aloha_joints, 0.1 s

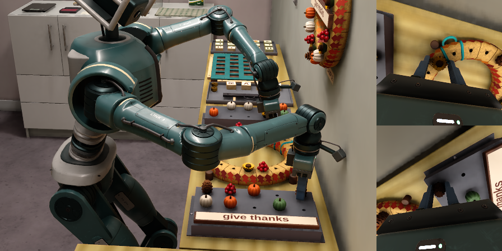R joints 82 37 -82 73 -97 92 -129, 563 -238 49, 0 0 -100, -25 -97 0, 28. L joints 106 27 -116 95 -88 66 -113, 520 108 57, 22 0 -98, 0 -100 0, 46. Torso joints 357. Base. Camera 359 -1385 769, -7 90 -43, 100 8 0
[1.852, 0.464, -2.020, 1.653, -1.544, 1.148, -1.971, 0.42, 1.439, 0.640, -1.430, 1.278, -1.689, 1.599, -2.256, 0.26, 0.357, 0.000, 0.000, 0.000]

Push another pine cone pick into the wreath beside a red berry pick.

[1.860, 0.464, -2.014, 1.650, -1.535, 1.157, -1.976, 0.42, 1.446, 0.640, -1.428, 1.275, -1.686, 1.605, -2.259, 0.00, 0.357, 0.000, 0.000, 0.000]
